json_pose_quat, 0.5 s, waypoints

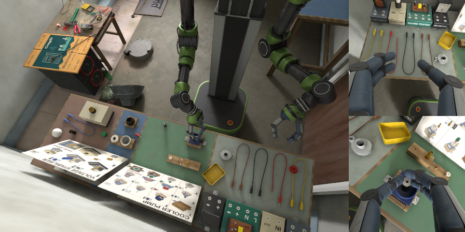R 547 -45 899, 66 26 -70, 61 -74 29, 6, tips 0 -14 145, 12 4 145, -12 13 147. L 476 331 1029, 71 0 -70, 0 -100 0, 40, tips 0 29 145, 12 -28 146, -12 -28 146. Base. Camera 840 57 1912, -34 -23 -91, -32 94 -12
{"right": {"position": [0.547, -0.045, 0.899], "rotation": [0.008, 0.850, 0.360, 0.384], "gripper": 0.006, "thumb": [0.000, -0.014, 0.145], "index": [0.012, 0.004, 0.145], "middle": [-0.012, 0.013, 0.147]}, "left": {"position": [0.476, 0.331, 1.029], "rotation": [0.001, -0.923, 0.001, -0.384], "gripper": 0.040, "thumb": [0.000, 0.029, 0.145], "index": [0.012, -0.028, 0.146], "middle": [-0.012, -0.028, 0.146]}, "base": [0.000, 0.000, 0.000]}

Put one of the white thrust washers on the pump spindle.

{"right": {"position": [0.546, -0.045, 0.891], "gripper": 0.000, "thumb": [0.000, -0.011, 0.145], "index": [0.012, 0.005, 0.145], "middle": [-0.012, 0.007, 0.145]}}
